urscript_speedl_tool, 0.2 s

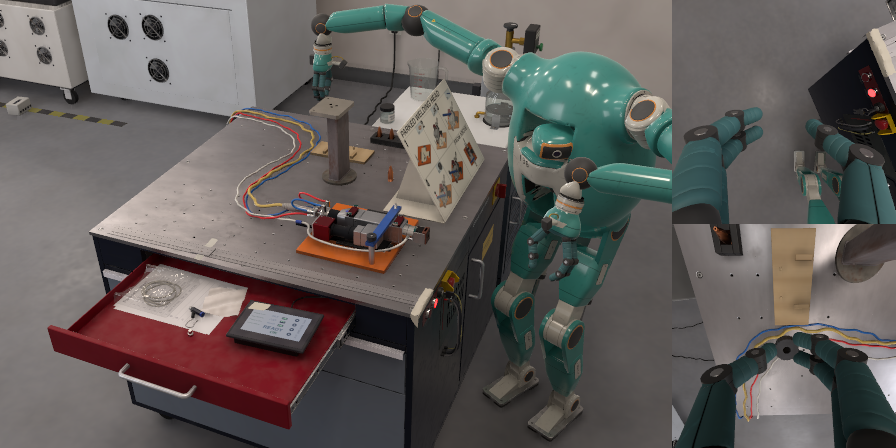R -70 1008 2389, -1 100 -1, -38 -2 -93, 16, tips 0 -16 144, 12 17 146, -12 17 146. L 451 1058 1453, -29 93 -24, -63 1 78, 47, tips 0 33 146, 12 -32 146, -12 -31 146. Base. Camera 2002, -2 54 84, 100 3 0

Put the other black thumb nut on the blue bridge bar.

speedl(in_tool([0.026, 0.034, -0.220, -0.02, 0.00, -0.91]), a=5) # right
rq_move(252) # right
set_thumb([0.000, 0.000, 0.000]) # right
set_index([0.000, 0.000, 0.000]) # right
set_middle([0.000, 0.000, 0.000]) # right
speedl(in_tool([0.000, 0.000, 0.000, 0.00, 0.00, 0.00]), a=5) # left
rq_move(159) # left
set_thumb([0.000, 0.000, 0.000]) # left
set_index([0.000, 0.000, 0.000]) # left
set_middle([0.000, 0.000, 0.000]) # left
set_base([0.000, 0.000, 0.00])
